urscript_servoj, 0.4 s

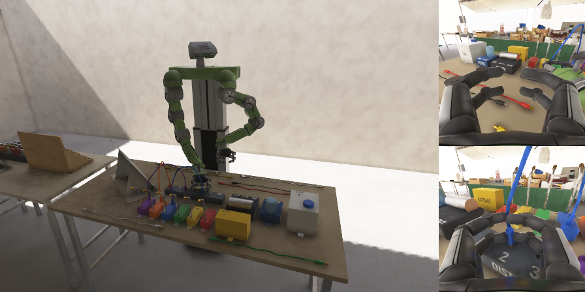R joints -44 0 34 38 44 27 34, 588 195 80, 90 44 -4, 44 -90 3, 0, tips 19 -14 134, 18 0 128, -18 9 131, -18 -15 132. L joints -52 -67 28 111 63 91 -10, 331 270 144, 90 43 -6, 43 -90 -1, 25, tips 18 21 131, 18 -21 130, -18 -21 131, -18 21 130. Torso joints 721. Base. Camera 1695 691 827, -88 -30 -38, -31 95 -3
servoj([-0.7754, -0.0035, 0.5916, 0.6646, 0.7644, 0.4764, 0.5966]) # right
rq_move(255) # right
set_thumb([0.019, -0.014, 0.134]) # right
set_index([0.018, 0.000, 0.128]) # right
set_middle([-0.018, 0.009, 0.131]) # right
set_ring([-0.018, -0.015, 0.132]) # right
servoj([-0.8991, -1.1756, 0.4902, 1.9384, 1.0913, 1.5945, -0.1722]) # left
rq_move(204) # left
set_thumb([0.018, 0.021, 0.131]) # left
set_index([0.018, -0.021, 0.130]) # left
set_middle([-0.018, -0.021, 0.131]) # left
set_ring([-0.018, 0.021, 0.130]) # left
set_torso([0.721])
set_base([0.000, 0.000, 0.0000])

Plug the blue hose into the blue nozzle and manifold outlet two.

servoj([-0.7740, 0.0174, 0.5356, 0.6521, 0.7237, 0.4870, 0.6301]) # right
set_thumb([0.019, 0.010, 0.115]) # right
set_index([0.018, -0.024, 0.111]) # right
set_middle([-0.018, -0.021, 0.106]) # right
set_ring([-0.018, 0.017, 0.107]) # right
servoj([-0.8738, -1.1761, 0.4905, 1.9418, 1.0983, 1.5627, -0.1630]) # left
set_thumb([0.018, 0.020, 0.131]) # left
set_index([0.018, -0.020, 0.130]) # left
set_ring([-0.018, 0.022, 0.131]) # left
set_torso([0.720])
